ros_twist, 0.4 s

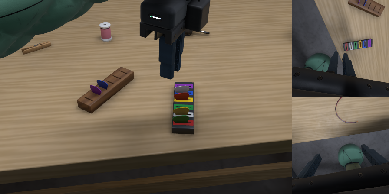R 638 71 217, 0 0 -100, 0 -100 0, 110. L 692 413 155, 2 4 -100, 77 -64 -1, 13. Camera 250 529 463, 77 -13 -63, -19 -98 -3

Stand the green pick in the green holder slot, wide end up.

right_twist: {linear: {x: 0.000, y: 0.000, z: 0.000}, angular: {x: 0.00, y: 0.00, z: 0.00}}
right_gripper: {position: 0.110}
left_twist: {linear: {x: 0.041, y: -0.051, z: -0.163}, angular: {x: 0.03, y: -0.03, z: 0.69}}
left_gripper: {position: 0.013}
